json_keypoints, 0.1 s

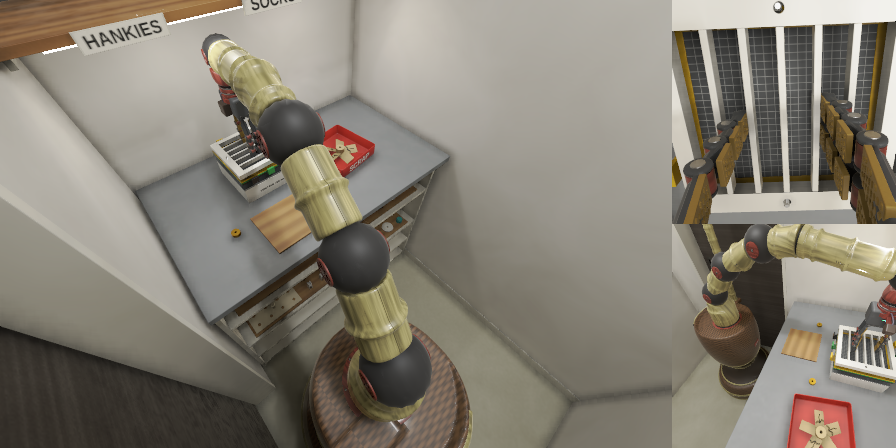R 791 -133 937, 0 -2 -100, -100 -1 0, 61. Base. Camera 35 142 1513, 45 -39 -80, -65 -76 0
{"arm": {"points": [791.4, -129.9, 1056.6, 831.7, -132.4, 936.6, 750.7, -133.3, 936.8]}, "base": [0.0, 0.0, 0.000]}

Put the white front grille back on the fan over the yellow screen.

{"arm": {"points": [790.9, -133.1, 1047.2, 827.0, -132.9, 927.3, 755.5, -133.7, 927.1]}, "base": [-0.1, 0.0, 0.000]}
